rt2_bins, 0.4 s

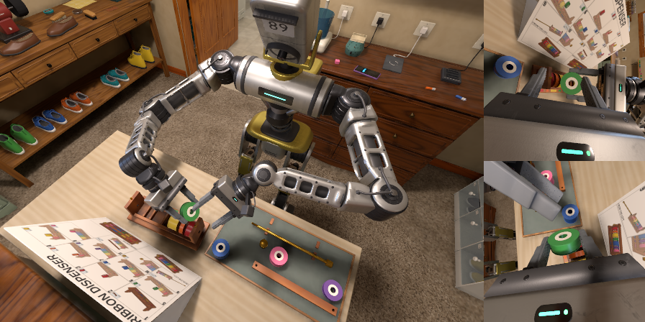R 510 -84 161, 1 65 -76, 100 0 1, 55. L 507 -22 189, 65 -52 -55, -6 -76 64, 68. Base. Camera 688 178 799, -53 -27 -81, -47 88 1

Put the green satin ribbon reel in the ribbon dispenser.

0 137 94 126 74 118 133 149 130 146 104 174 118 98 98 128 128 128
